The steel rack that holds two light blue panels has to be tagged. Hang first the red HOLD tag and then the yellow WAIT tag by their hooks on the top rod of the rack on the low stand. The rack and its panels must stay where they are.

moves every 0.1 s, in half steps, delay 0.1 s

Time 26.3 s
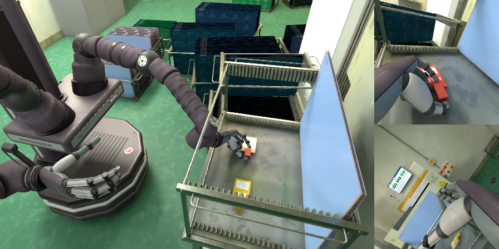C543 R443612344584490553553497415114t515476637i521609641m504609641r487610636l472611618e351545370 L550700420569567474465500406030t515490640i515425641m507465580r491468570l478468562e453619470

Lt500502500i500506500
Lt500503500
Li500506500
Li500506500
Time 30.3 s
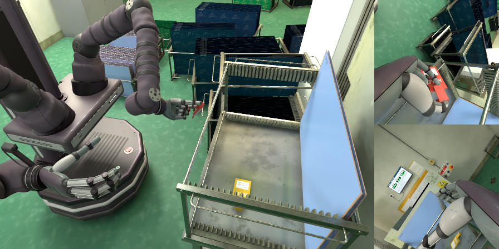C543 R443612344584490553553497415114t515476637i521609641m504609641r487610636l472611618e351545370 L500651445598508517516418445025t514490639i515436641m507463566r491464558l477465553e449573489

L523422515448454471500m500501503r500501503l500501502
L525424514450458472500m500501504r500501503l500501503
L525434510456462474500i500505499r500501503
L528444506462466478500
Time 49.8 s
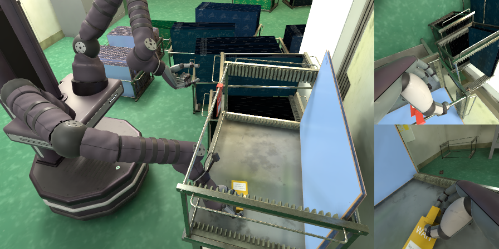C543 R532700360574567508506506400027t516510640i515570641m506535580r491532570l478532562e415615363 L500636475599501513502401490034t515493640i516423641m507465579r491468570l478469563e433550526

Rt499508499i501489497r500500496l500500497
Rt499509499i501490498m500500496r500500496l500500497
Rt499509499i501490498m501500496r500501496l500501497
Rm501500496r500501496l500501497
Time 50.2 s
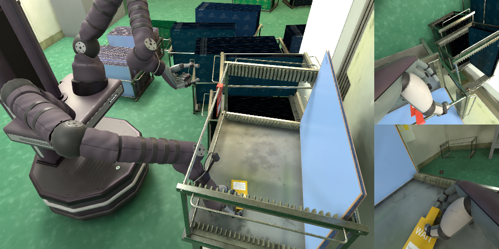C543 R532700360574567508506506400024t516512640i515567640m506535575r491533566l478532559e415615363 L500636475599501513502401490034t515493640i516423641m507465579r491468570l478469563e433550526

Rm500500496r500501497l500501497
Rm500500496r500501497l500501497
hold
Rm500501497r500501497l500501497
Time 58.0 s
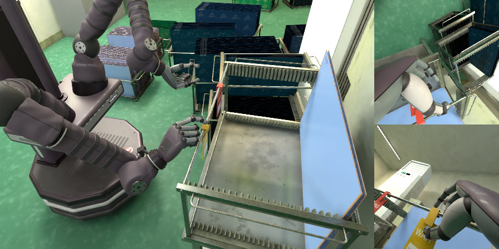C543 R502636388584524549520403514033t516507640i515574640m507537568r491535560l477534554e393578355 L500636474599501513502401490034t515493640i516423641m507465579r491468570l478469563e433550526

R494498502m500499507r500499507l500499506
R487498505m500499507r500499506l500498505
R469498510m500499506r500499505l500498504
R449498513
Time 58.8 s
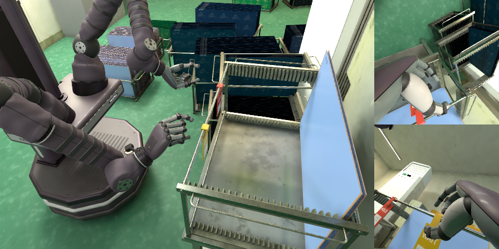C543 R490635391584524549520403514031t515509640i515575640m507535580r491532570l478532562e388574354 L500636474599501513502401490034t515493640i516423641m507465579r491468570l478469563e433550526

R396494515
R414494512
R437494509
R464496506
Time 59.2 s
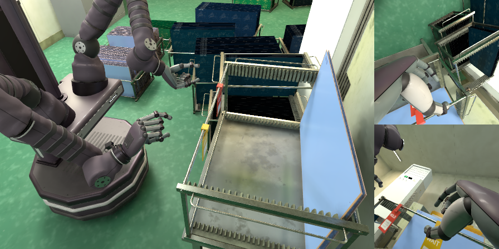C543 R474635393584524549520403514031t515509640i515575640m507535580r491532570l478532563e379568354 L500636475599501513502401490034t515493640i516423641m507465579r491468570l478469563e433550526

hold
hold
hold
hold
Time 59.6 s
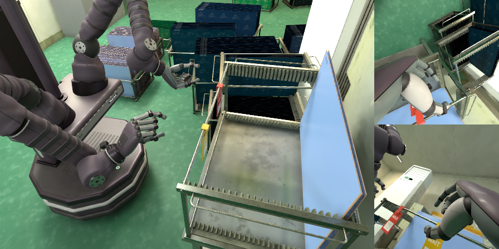C543 R471634393584524549520403514031t515509640i515575640m507535580r491532570l478532563e377566355 L500636474599501513502401490034t515493640i516423641m507465579r491468570l478469563e433550526

hold
hold
hold
hold
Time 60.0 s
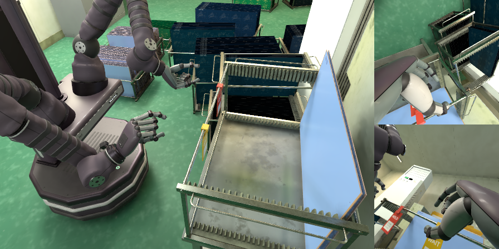C543 R471635393584524549520403514031t515509640i515575640m507535580r491532570l478532563e377566355 L500636474599501513502401490034t515493640i516423641m507465579r491468570l478469563e433550526

hold
hold
hold
hold
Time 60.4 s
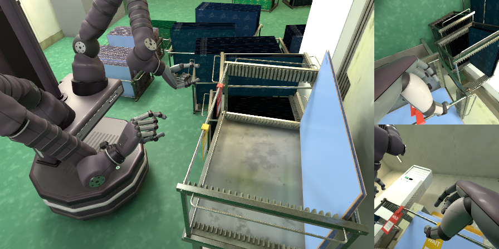C543 R471635393584524549520403514031t515509640i515575640m507535580r491532570l478532563e377566355 L500636474599501513502401490034t515493640i516423641m507465579r491468570l478469563e433550526

hold
hold
hold
hold
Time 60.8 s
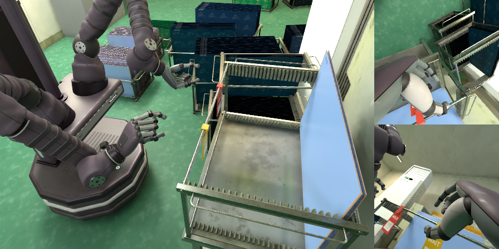C543 R471635393584524549520403514031t515509640i515575640m507535580r491532570l478532563e377566355 L500636474599501513502401490034t515493640i516423641m507465579r491468570l478469563e433550526

done
